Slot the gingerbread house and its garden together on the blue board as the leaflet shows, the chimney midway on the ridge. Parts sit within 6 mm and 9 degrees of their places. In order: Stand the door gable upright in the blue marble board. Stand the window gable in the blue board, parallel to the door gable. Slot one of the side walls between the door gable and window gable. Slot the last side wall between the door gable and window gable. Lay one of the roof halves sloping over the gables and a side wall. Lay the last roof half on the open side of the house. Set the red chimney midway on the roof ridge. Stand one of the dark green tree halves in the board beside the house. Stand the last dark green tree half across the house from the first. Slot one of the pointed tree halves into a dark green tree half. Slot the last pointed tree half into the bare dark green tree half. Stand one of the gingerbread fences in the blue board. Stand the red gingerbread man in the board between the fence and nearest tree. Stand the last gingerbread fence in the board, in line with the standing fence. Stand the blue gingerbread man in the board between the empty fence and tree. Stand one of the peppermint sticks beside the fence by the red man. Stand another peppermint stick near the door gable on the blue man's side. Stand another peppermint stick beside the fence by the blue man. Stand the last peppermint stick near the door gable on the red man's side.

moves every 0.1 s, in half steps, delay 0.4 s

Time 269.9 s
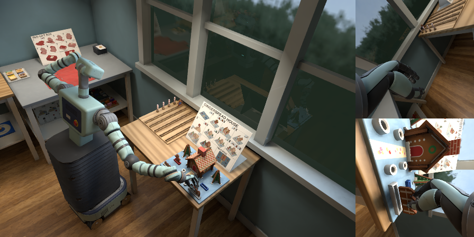C540 R541808465548579462565497576003t513534605i518549607m503548607e447794496 L340769693500600500406500465022t512478605i518443605m504443605e254760675

hold
hold
Rt499501499i500497499m500496498
R498496500i500499500m500499500
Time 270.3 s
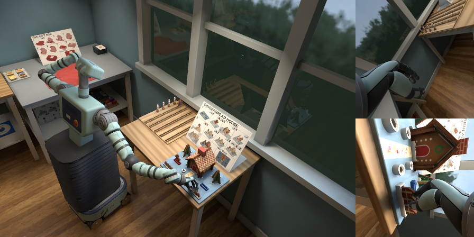C540 R541813465548579462565497576003t513534605i518549607m503548607e447796497 L340769693500600500406500465022t512478605i518443605m504443605e254760675

Rt500499500i500501500m500501500
R496492502i500502500m500502500
R487476512t500499500i500502500m500502500
R478456521t500499500i500506501m500503500
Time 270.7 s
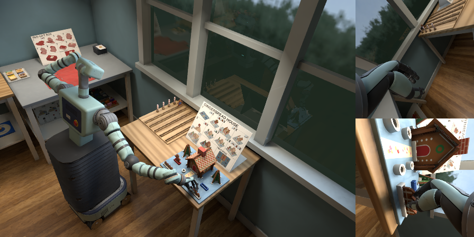C540 R541813465548579462565497576003t513532605i518549607m503548607e447796497 L340769693500600500406500465022t512478605i518443605m504443605e254760675

R477434525t500496500i500510500m500505500
R479416529t500491499i500511498m500508499
R484408538t500492499i500506497m501506498e503478488
R490410548t500495499i500502497m501503498e509474491
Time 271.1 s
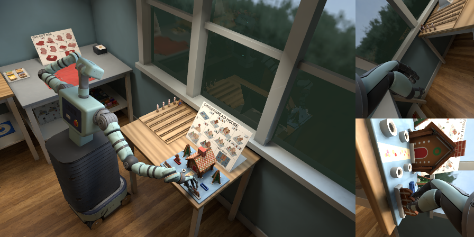C540 R540810467548579462565497576007t513530605i518549607m503550607e446797497 L340769693499600500406499465022t512478605i518443605m504443605e254760675

R491418561i500500499e507476491
R489430576i500499500e505480493
R486440586500496500500e506484497
R485450592500490500500i500499500
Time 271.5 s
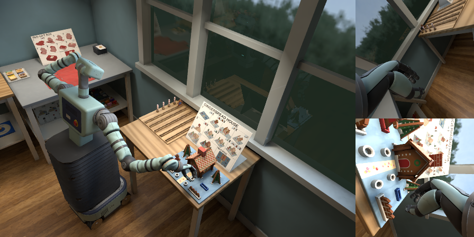C540 R536793474548579462565497576021t513523605i518557606m503557606e444794494 L340769693499600500406500465022t512478605i518443605m504443605e254760675

R485460594500484500500
R488466596502482500500
R488472598502480500500
R486476600500476500500
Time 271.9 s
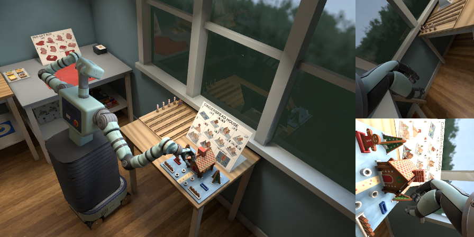C540 R534778492549579462564497577022t513523604i518557605m504557605e445790492 L340769693499600500406500465022t512478605i518443605m504443605e254759675

R484480601500476500500
R486482602502476500500e524486513
R486486602502474500500e528488519
R486488602500474500500
